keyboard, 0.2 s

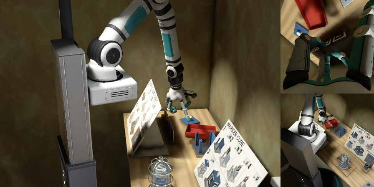R 188 823 1781, 10 98 19, -99 12 -7, 26, tips 0 -21 133, 110 -35 132, 12 17 132, -12 17 132, -110 -35 132. Base. Camera 994, -1 38 93, 100 2 0

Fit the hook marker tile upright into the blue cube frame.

> a18 f25 w33 i4 q1 j7 index 1 -1 -1 little -1 -1 -1
